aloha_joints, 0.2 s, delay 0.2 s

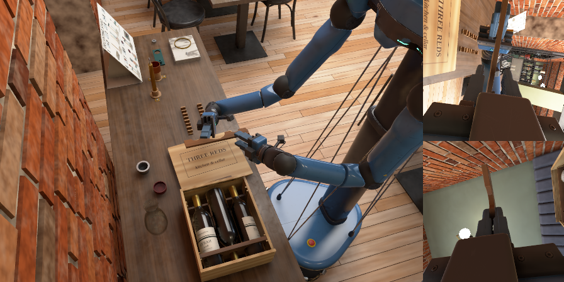R joints 12 20 55 112 -83 -11, 613 -118 255, 41 86 32, 0 35 -94, 7. L joints -15 -2 112 55 -63 27, 493 -63 275, 40 -86 -32, 0 -34 94, 31. Torso joints 791. Base. Camera 801 655 1264, -16 -59 -79, -96 27 0
[-0.261, -0.035, 1.956, 0.965, -1.092, 0.477, 0.33, 0.208, 0.342, 0.954, 1.948, -1.441, -0.191, 0.08, 0.791, 0.000, 0.000, 0.000]

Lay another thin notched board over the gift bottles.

[-0.313, 0.000, 1.894, 0.944, -1.036, 0.484, 0.33, 0.207, 0.341, 0.956, 1.948, -1.441, -0.190, 0.00, 0.791, 0.000, 0.000, 0.000]
